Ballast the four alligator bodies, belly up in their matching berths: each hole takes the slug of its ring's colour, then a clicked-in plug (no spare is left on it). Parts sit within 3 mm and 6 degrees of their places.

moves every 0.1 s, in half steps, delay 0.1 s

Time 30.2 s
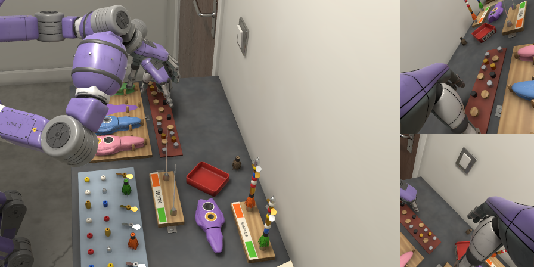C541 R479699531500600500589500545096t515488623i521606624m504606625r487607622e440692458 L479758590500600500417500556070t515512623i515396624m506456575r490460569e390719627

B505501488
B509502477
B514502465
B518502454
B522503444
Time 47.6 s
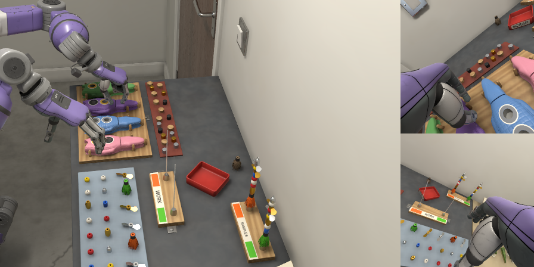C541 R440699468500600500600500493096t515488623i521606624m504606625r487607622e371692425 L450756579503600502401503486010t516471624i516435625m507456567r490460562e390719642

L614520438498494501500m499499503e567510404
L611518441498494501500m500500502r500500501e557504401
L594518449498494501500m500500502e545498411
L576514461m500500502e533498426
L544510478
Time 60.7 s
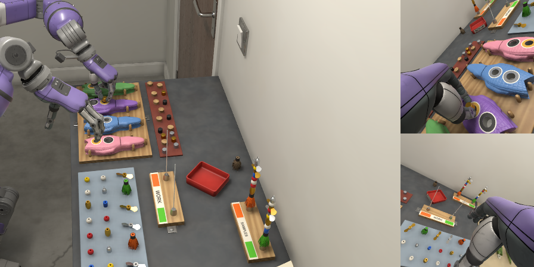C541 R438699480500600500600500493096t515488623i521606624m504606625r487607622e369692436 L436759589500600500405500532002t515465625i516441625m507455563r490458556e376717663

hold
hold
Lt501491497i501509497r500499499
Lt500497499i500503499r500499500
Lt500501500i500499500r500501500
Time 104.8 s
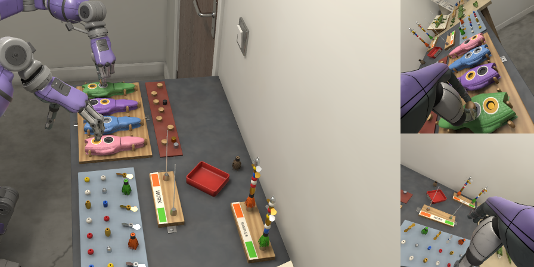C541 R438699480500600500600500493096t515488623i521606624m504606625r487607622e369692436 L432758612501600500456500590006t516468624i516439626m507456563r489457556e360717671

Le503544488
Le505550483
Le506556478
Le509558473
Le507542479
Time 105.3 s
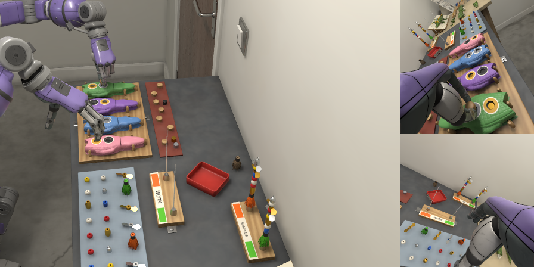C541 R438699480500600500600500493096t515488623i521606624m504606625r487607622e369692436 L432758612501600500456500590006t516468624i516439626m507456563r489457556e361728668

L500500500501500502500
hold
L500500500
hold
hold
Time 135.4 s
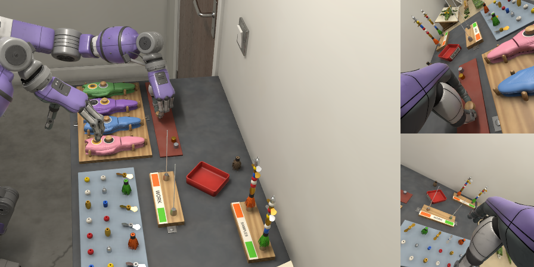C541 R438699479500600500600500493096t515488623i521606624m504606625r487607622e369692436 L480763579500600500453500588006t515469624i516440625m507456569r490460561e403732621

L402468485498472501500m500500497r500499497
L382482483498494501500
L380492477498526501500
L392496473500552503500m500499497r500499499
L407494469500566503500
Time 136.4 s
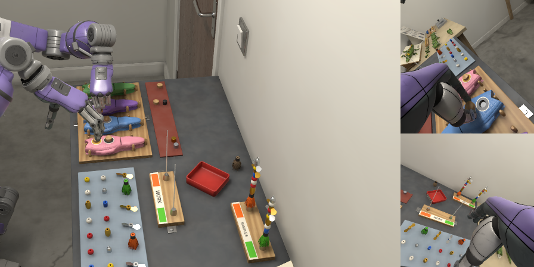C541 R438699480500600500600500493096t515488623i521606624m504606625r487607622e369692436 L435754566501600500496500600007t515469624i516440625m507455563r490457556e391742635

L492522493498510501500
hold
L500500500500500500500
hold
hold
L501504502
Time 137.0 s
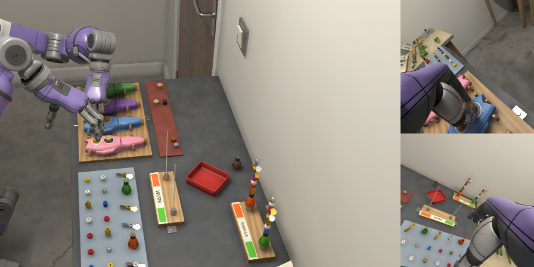C541 R438699480500600500600500493096t515488623i521606624m504606625r487607622e369692436 L432758564500600500506500600007t515469624i516440625m507455563r490457556e391743634

L501508502
L501512502
L501512502
L500508500
hold
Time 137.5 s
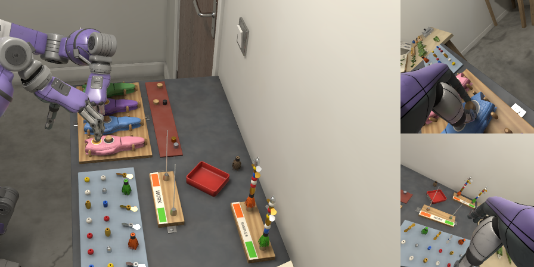C541 R438699480500600500600500493096t515488623i521606624m504606625r487607622e369692436 L432760564500600500506500600007t515469624i516440625m507455563r490457556e390744634

L500500500
hold
Lt501491498i501508498
Lt500497499i500503499
Lt500501500i500499500
Lt500502500
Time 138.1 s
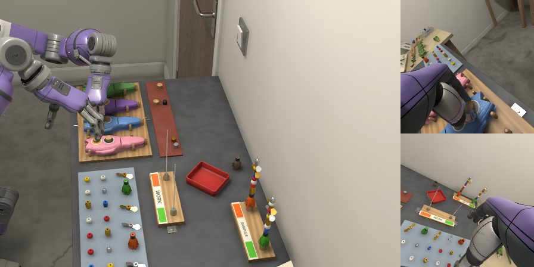C541 R438699480500600500600500493096t515488623i521606624m504606625r487607622e369692436 L432760564500600500506500600008t515469624i515439626m507455563r490457556e390744634

Lt500502500i500499500
Lt500502500i500498500
Lt500505500i500493500m500500502r500501502
Lt500504500i500494500r500501505
Lm500501507r500501505
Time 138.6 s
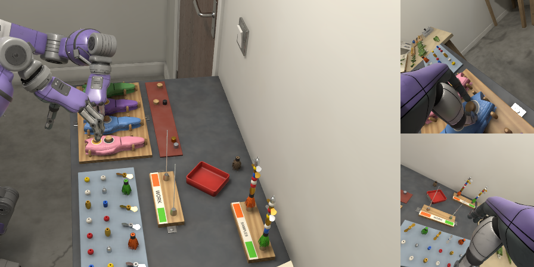C541 R438699480500600500600500493096t515488623i521606624m504606625r487607622e369692436 L432760564500600500506500600015t515474624i515433626m507455564r490458557e390744634

Lm499500506r500501506
L500496500m499500506r500501505
L501476502500498500500m500500502r500501504
L508458507500496500500m500500502
L535456528500490500500m500500502
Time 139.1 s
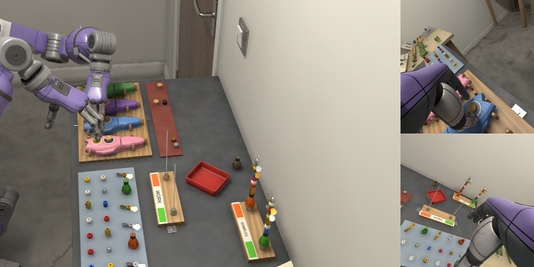C541 R438699480500600500600500493096t515488623i521606624m504606625r487607622e369692436 L432757565500600500505500600017t515476624i515431626m506456571r490460565e391744634

L565472553500482500500
L587490572500474500500m500500502
L596506580500470500500
L600512582500466500500
L601514583502466499500
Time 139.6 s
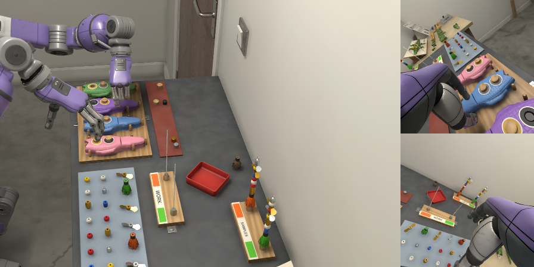C541 R438699480500600500600500493096t515488623i521606624m504606625r487607622e369692436 L451753580499600499486500599017t515476624i515431626m506456574r490460566e394737636

L601512583502468499500
L596518580502468499500
L579540565502472499500
L558564548502478499500
L533570525502486499500
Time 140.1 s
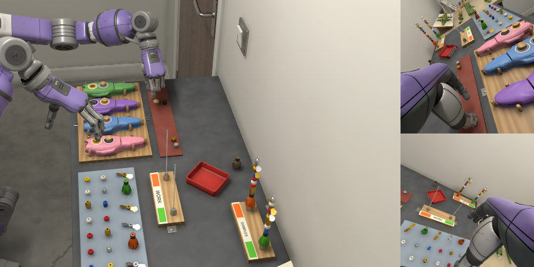C541 R438699480500600500600500493096t515488623i521606624m504606625r487607622e369692436 L474760599499600499460500591017t515476624i515431626m506456574r490460566e398730634

L512556509
L502534499
L500512500
L500502500500500497500
hold
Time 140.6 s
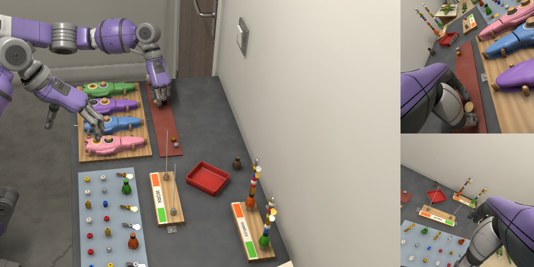C541 R438699480500600500600500493096t515488623i521606624m504606625r487607622e369692436 L477770602499600500456500590017t515476624i515431626m506456574r490460566e398733632

hold
Lt500497500i499504500
Lt500495500i500506500
Lt500495500i500507500
Lt500495500i501507500
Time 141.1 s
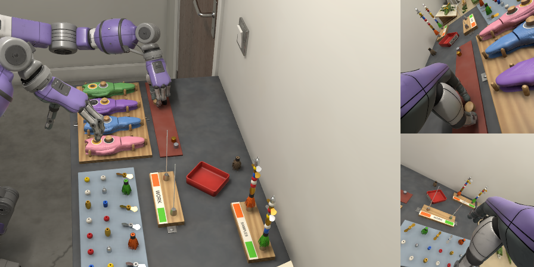C541 R438699480500600500600500493096t515488623i521606624m504606625r487607622e369692436 L477770602500600500456500590012t515472624i515435626m506456574r490460566e398733633

Lt500496500i501507500
Lt500500499i500503499
Lt501495499i501507498
Lt501490497i501510496m500500497r500500497
L500496500t501487496i502511496
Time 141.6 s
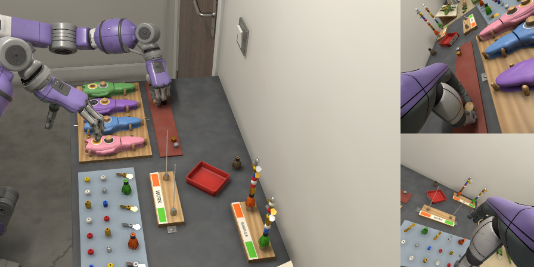C541 R438699480500600500600500493096t515488623i521606624m504606625r487607622e369692436 L477769602500600500456500590008t515471624i516440626m506456574r490460565e398733633

L499474498m500500497r500500497
L493450498t501488497i502511497m500500497r500500497
L464436490m500500497
L426440480i501512496m500500497r500500497e462510552
L392454473
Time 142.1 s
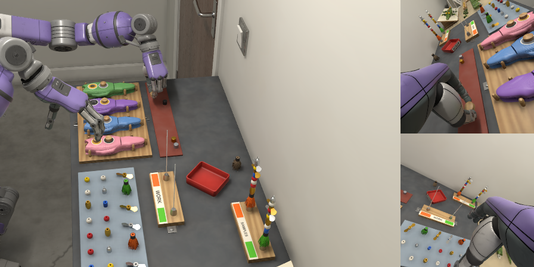C541 R438700479500600500600500493096t515488623i521606624m504606625r487607622e369692436 L472759600501600500456500590007t515469624i516440626m506456569r490460560e397732635

L374470466m500500497r500499497
L368480464
L368482461
L376490465m500500497r500499499
L386502468
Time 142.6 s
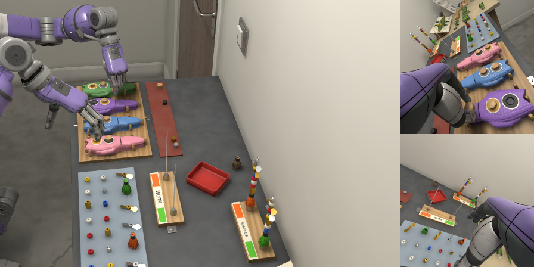C541 R438699480500600500600500493096t515488623i521606624m504606625r487607622e369692436 L441752591501600500456500590007t515470624i516441626m507455565r490459557e381738651

L423524479
L467540490r500499499
L492532496
L499512498
hold
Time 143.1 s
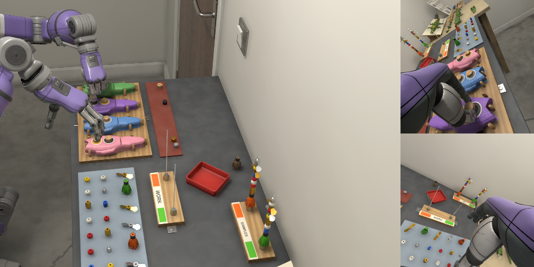C541 R438699480500600500600500493096t515488623i521606624m504606625r487607622e369692436 L427758588500600500456500590007t515470624i516441626m507455563r490457556e371740657

hold
L502504499
L500510497
L500514497
L499512498
L500508500
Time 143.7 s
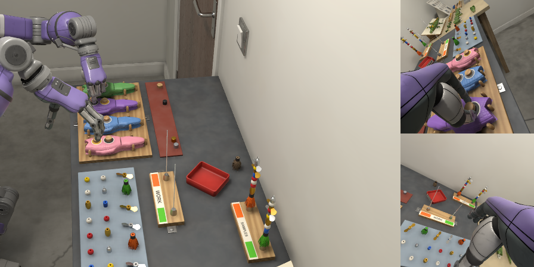C541 R438699480500600500600500493096t515488623i521606624m504606625r487607622e369692436 L427759587500600500456500590007t515470624i516441626m507455563r490457556e370741656

hold
hold
hold
Lt501494498i501506498
Lt501500500i500501500
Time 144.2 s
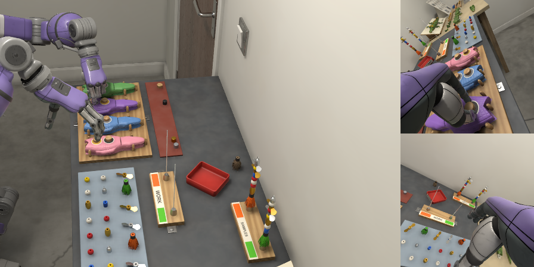C541 R438699480500600500600500493096t515488623i521606624m504606625r487607622e369692436 L427761587500600500456500590007t515470624i516440626m507455563r490457556e370742656

Lt500501500i500499500
Lt500501500i500499500
Lt500502500i500498500
Lt500503500i500497500
Lt500505500i500492500m500500503r500501504
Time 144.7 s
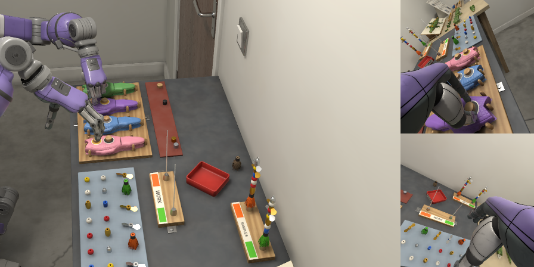C541 R438699480500600500600500493096t515488623i521606624m504606625r487607622e369692436 L427760587500600500456500590011t515472624i516438626m507455563r490457556e370742656

Lt500503500i500494500m500501504r500501505
Lt500501500m500501508r500501505
Lm500501507r500501505
L500486500m500500503r500501505
L503462500500498500500m500500502r500501504
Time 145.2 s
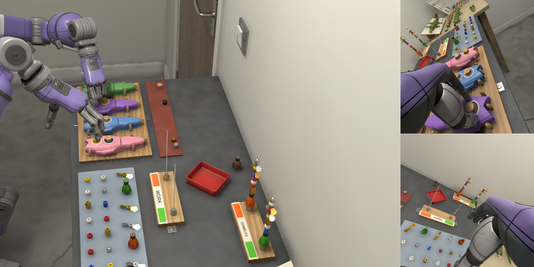C541 R438699480500600500600500493096t515488623i521606624m504606625r487607622e369692436 L427760587500600500456500590017t515476624i516431626m507457571r490459563e370742656

L524454517500496500500m500500502
L557466544500492500500
L586488564500488500500m500499502
L603504577500486500500
L607514578500486500500
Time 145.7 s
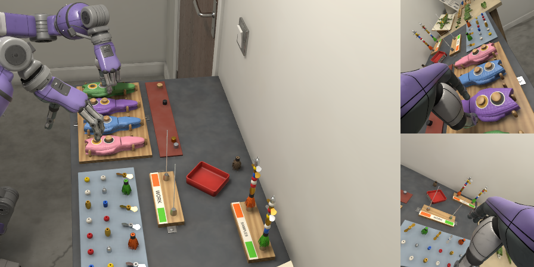C541 R438699480500600500600500493096t515488623i521606624m504606625r487607622e369692436 L440753597500600500450500587017t515476624i516431626m507457574r490460566e375737656

L610518582502484499500
L610518582502482499500
L609518580502482499500
L601526576502484499500
L589542568502488499500
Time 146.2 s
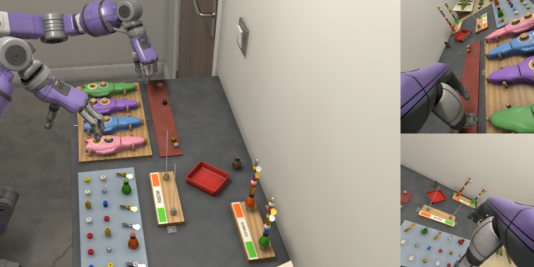C541 R438699480500600500600500493096t515488623i521606624m504606625r487607622e369692436 L468757617499600499438500579017t515476624i516431626m507456574r490460566e386733649

L563556547503492498500
L531560524503494498500
L509546505
L500524500
hold
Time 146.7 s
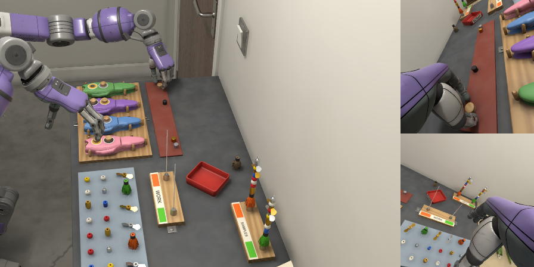C541 R438699480500600500600500493096t515488623i521606624m504606625r487607622e369692436 L479769625500600500434500575017t515476624i516431626m507456574r490460566e393731641

hold
hold
Lt500495500i500507500
hold
Lt500495500i500507499
Lt500496500i501507499
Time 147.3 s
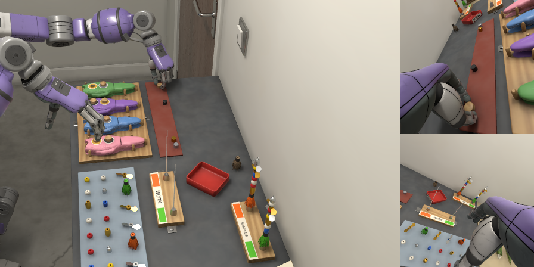C541 R438699480500600500600500493096t515488623i521606624m504606625r487607622e369692436 L479769625500600500434500575010t515471624i516437626m507456574r490460566e393732641

Lt500496500i501506500
Lt500497499i500503499
Lt501493497i501507497m500500498r500500498
Lt501488496i501511495m500500497r500500497
L500488500t501489497m500500497r500500497
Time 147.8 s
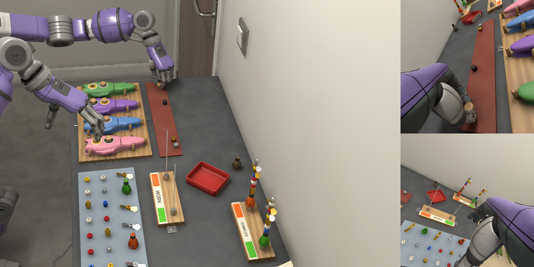C541 R438699480500600500600500493096t515488623i521606624m504606625r487607622e369692436 L479769626500600500434500575007t515470624i516440625m507456573r490460565e393732641

L500464500i502510497m500500497r500500497
L488440497t501489497m500500497r500500497
L464428490m500500497
L434434481i501510497m500500497r500499497
L403460474
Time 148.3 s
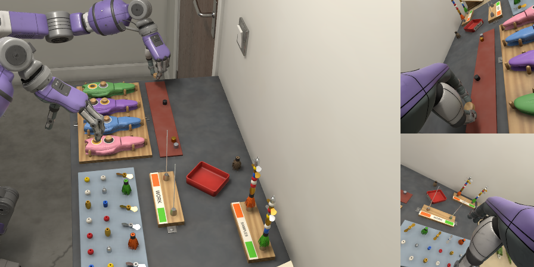C541 R438699480500600500600500493096t515488623i521606624m504606625r487607622e369692436 L474757624500600500434500575006t515469624i516440625m507456568r490459560e391730645

L383482467m500500497r500499497e412520569
L376490465
L375490464m500500497r500499498
L372488463
L380494467
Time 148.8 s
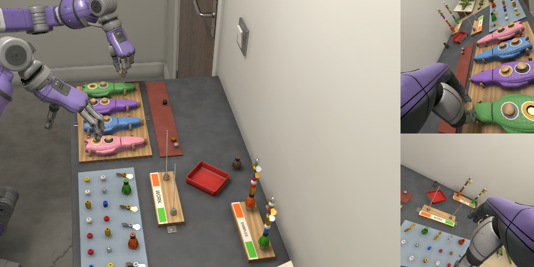C541 R438699480500600500600500493096t515488623i521606624m504606625r487607622e369692436 L444752616501600501434500575006t515469624i516440625m507456564r490458556e370733661

L388506468
L415522476
L453538486
L486538496
L498522501
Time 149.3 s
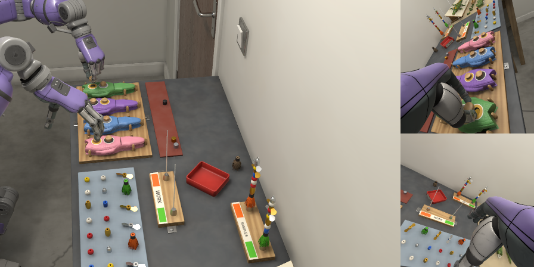C541 R438699479500600500600500493096t515488623i521606624m504606625r487607622e369692436 L423756610500600501434500575006t515469624i516440625m507456564r490457556e351727671

hold
hold
hold
L500506497
L502510496
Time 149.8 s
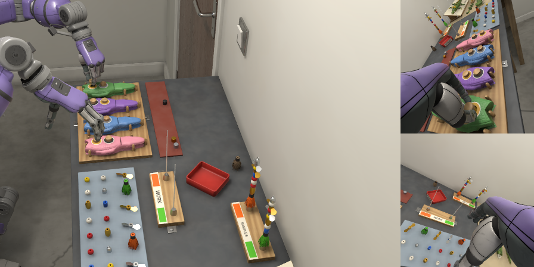C541 R438699480500600500600500493096t515488623i521606624m504606625r487607622e369692436 L423758610500600500434500575006t515469624i516440625m507456564r490457556e350727671

L500512497
L500512500
L500508500
hold
hold
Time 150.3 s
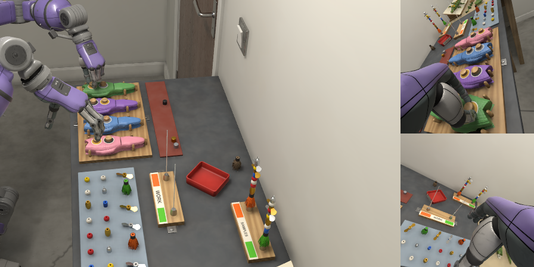C541 R438699480500600500600500493096t515488623i521606624m504606625r487607622e369692436 L423760609500600500434500575006t515469624i516440625m507456564r490457556e350729671

hold
Lt501495499i501505499
Lt500501500i500501500
Li500499500
Lt500502500i500499500
Lt500502500i500498500
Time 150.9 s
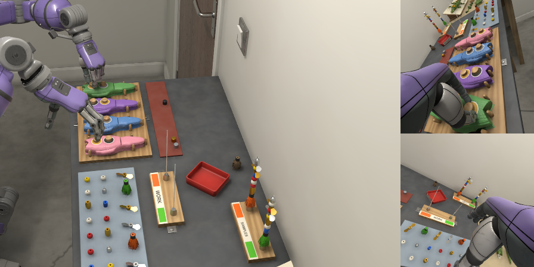C541 R438699480500600500600500493096t515488623i521606624m504606625r487607622e369692436 L423760609500600500434500575009t515471624i516439626m507456564r490457556e350729671

Lt500502500i499497500
Lt500504500i499493500m500500502r500501504
Lt500502500m500503504r500501505
Lm499501507r500501505
Lr500501505
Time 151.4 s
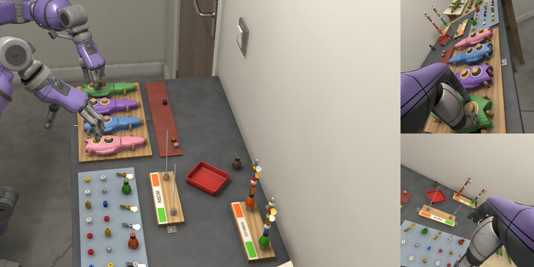C541 R438699480500600500600500493096t515488623i521606624m504606625r487607622e369692436 L423760609500600500434500575015t515475624i515432626m507458567r490459560e350729671

L500496500m500500504r500501505
L500486500m500500502
L500476500m500500502
L500474500
L500480500m500499502
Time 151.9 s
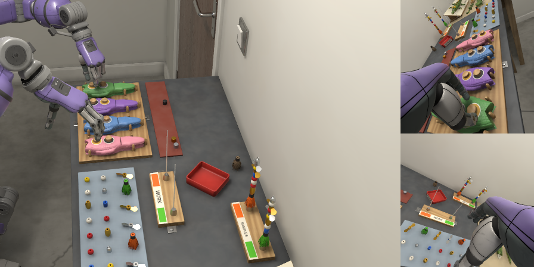C541 R438699480500600500600500493096t515488623i521606624m504606625r487607622e369692436 L423757609500600500434500575015t515475624i515431626m506458572r490460566e351728671

L500490500
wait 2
Li500499500m500500501
Lt515496501i500493501m500500505r500500502
Lt540476492i499463496m498490531r500501516
Lt549456477i503442484m496447551r497475547
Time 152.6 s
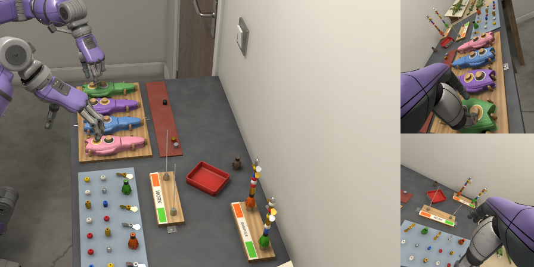C541 R438699480500600500600500493096t515488623i521606624m504606625r487607622e369692436 L423755609500600500434500575016t519474624i515429626m506457575r490460566e352727671

Lt534442461i508444476m495403529r493424546
Lt501443457i510467480m500404494r493403516
Lt489464472i508486489m502444476r496427486
Lt490484486i505494494m503489492
Lt495498499i499508507m501508506r500490491
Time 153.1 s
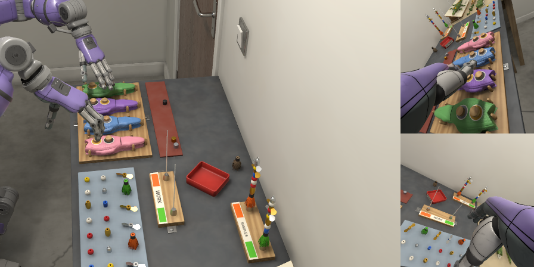C541 R438699480500600500600500493096t515488623i521606624m504606625r487607622e369692436 L423755609500600500434500575030t562402578i524361603m503352608r483368609e352727671

Lt497513509i492537524m500547520r501518512
Lt490528514i491568524m500588499r504571514
Lt479540509i495574511m501586466r507596480
Lt470543497i499549501m502552453r506572453
Lt477528494i501520497r504527454
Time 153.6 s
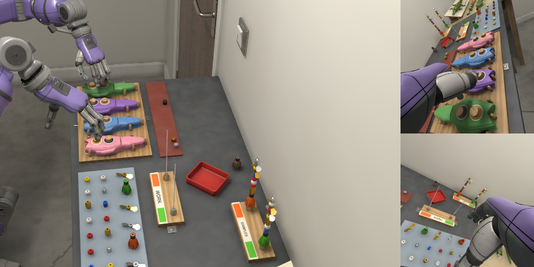C541 R438699480500600500600500493096t515488623i521606624m504606625r487607622e369692436 L423755609500600500434500575000t546424588i516426629m504441609r487433613e352727671

Lt487516494i500504499
Lt494505496i500504499m501501494r500500492
L503500500500502500500t497502498i500504499
L517500505500514500500t498502499i500504499
L531502511500528500500m500500499
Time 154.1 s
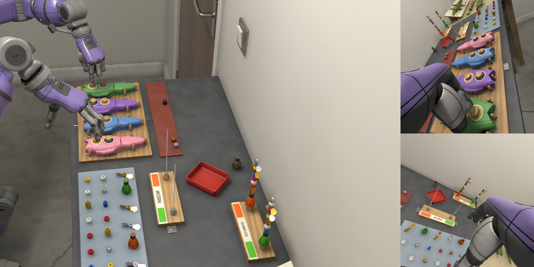C541 R438699480500600500600500493096t515488623i521606624m504606625r487607622e369692436 L423755609500600500434500575000t523454581i517449626m506456575r490460566e352727671

L540502512500536500500i500502499
L540502512500534500500
L526508507500522500500
L514516504i500501500
L504524502i500502500
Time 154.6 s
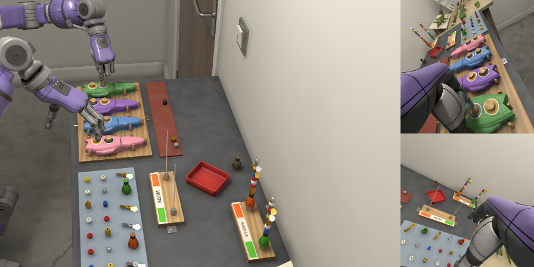C541 R438699480500600500600500493096t515488623i521606624m504606625r487607622e369692436 L432756612500600500455500589000t521456581i517452624m506456575r490460566e362732666

L501528502i500501500
L500530500i500499500
L500536503i500497501
L499536506i499497501
L498530507
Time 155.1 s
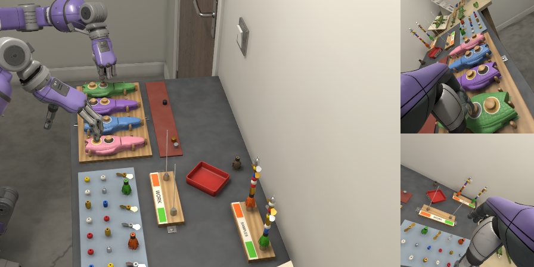C541 R438699479500600500600500493096t515488623i521606624m504606625r487607622e369692436 L433759611501600499456501590000t521457580i518457623m506456574r490460566e362733665

L498510507
L494488505
L470480498i499495502
L446482489
L451498490i500498501
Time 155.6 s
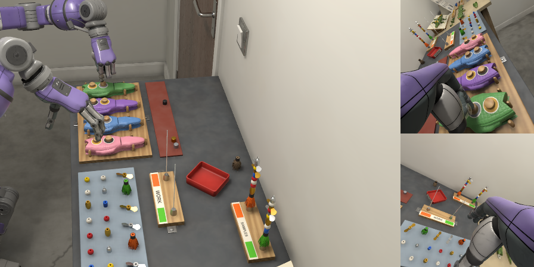C541 R439700480500600500600500493096t515488623i521606624m504606625r487607622e369692436 L430757612499600500456500590000t521456581i517453624m506456574r490460566e361732666

L475512494i500501500
L494524499
L500530500
L498530501500500500500
L500534503
